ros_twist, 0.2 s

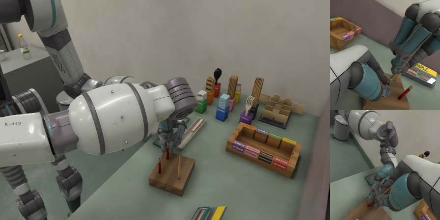R 559 305 154, 0 0 -100, -67 74 0, 0, tips 22 48 153, 24 70 154, 9 56 78. L 552 310 86, 44 -75 -50, -86 -50 0, 0, tips 21 -47 153, 25 -71 154, 9 -55 79. Camera 976 -158 706, -56 59 -58, 73 68 0

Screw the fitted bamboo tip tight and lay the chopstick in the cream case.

right_twist: {linear: {x: 0.008, y: -0.001, z: -0.007}, angular: {x: 0.00, y: 0.00, z: 0.00}}
right_gripper: {position: 0.000}
right_thumb: {thumb_x: 0.000, thumb_y: 0.000, thumb_z: 0.000}
right_index: {index_x: 0.000, index_y: 0.000, index_z: 0.000}
right_middle: {middle_x: 0.000, middle_y: 0.000, middle_z: 0.000}
left_twist: {linear: {x: 0.000, y: 0.000, z: 0.000}, angular: {x: 0.00, y: 0.00, z: 0.00}}
left_gripper: {position: 0.000}
left_thumb: {thumb_x: 0.000, thumb_y: 0.000, thumb_z: 0.000}
left_index: {index_x: 0.000, index_y: 0.000, index_z: 0.000}
left_middle: {middle_x: 0.000, middle_y: -0.005, middle_z: 0.001}
